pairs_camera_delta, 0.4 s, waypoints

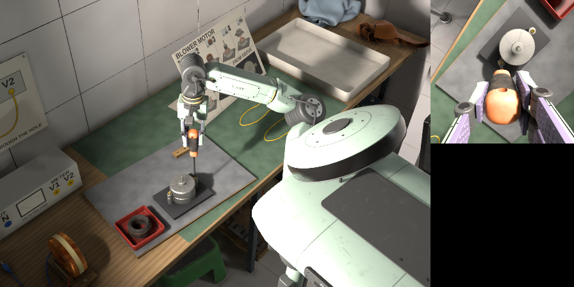R -65 -15 1518, -2 74 67, -99 -9 7, 31. Base. Camera 2148, 0 -72 -70

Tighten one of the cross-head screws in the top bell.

position x=+0 y=-1 z=+0 rotation rx=+0.5 ry=-26.5 rz=-25.8 grip=-31
